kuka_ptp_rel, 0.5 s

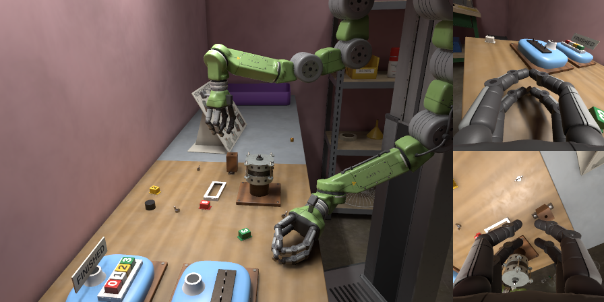R joints 5 -7 72 40 131 133 -91, 530 -237 174, 0 0 -100, -80 -60 0, 19, tips 19 -17 146, 18 18 146, -18 18 147, -18 -18 147. L joints -13 -21 19 65 69 55 22, 502 285 32, 80 56 -23, 60 -77 21, 0, tips 18 7 146, 18 -6 146, -18 -10 147, -18 10 147. Torso joints 802. Base. Camera 768 906 563, -20 -91 -37, -97 23 -4

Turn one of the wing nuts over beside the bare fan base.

R: PTP_REL {A1 0.01, A2 0.07, A3 -0.06, A4 -0.04, A5 0.02, A6 -0.03, A7 0.01}
R: GRIP(19.3)
L: PTP_REL {A1 2.45, A2 -2.55, A3 0.16, A4 2.22, A5 -0.80, A6 -2.55, A7 1.37}
L: GRIP(33.9)
L: SET_thumb({thumb_x 0.0, thumb_y 16.5, thumb_z 1.5})
L: SET_index({index_x 0.0, index_y -18.5, index_z 1.7})
L: SET_middle({middle_x 0.0, middle_y -17.3, middle_z 1.2})
L: SET_ring({ring_x 0.0, ring_y 18.5, ring_z 1.2})
